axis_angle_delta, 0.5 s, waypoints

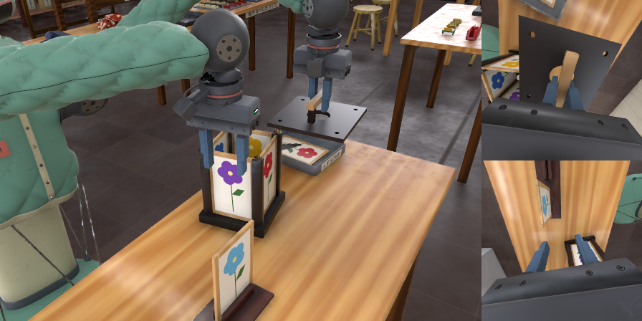R 790 172 279, 0 -1 -100, -92 -39 0, 51. L 755 484 277, 0 1 -100, 96 27 1, 16. Camera 1254 -232 657, -62 59 -52, 70 71 -2

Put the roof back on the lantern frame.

right position: 0.0 0.1 0.0; rotation: -0.92 0.21 0.32 0.1
left position: -8.8 -10.9 0.3; rotation: 0.03 0.03 1.00 5.6; gripper: 0.0
